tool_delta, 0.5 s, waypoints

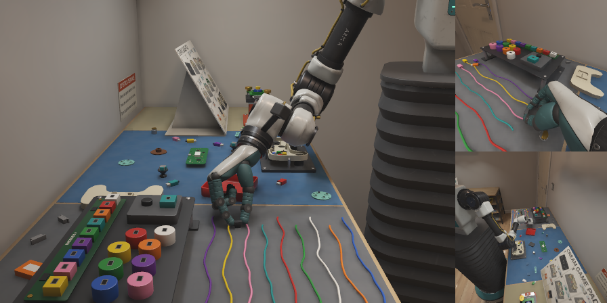R 16 356 704, 15 85 -51, -96 0 -29, 3, tips 15 34 125, 16 59 126, 7 44 70, -10 41 62, -22 40 56. Base. Camera 372, 0 31 95, 100 0 0

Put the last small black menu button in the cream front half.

R504500495500500500513t500491499i499509500m500500501r500500502l500500501 B500500500
